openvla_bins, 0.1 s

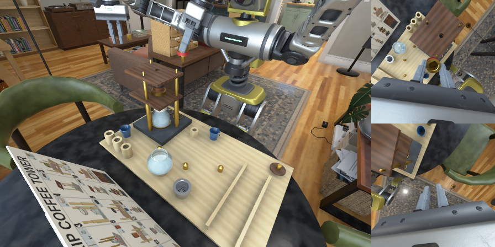R -274 -337 691, -4 77 64, -100 -1 -5, 17. L -3 -248 546, -36 67 65, 22 -62 75, 33. Base. Camera 1296, 4 -77 -64

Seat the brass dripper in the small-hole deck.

128 128 128 128 128 128 40 109 124 135 127 125 126 53 128 128 128
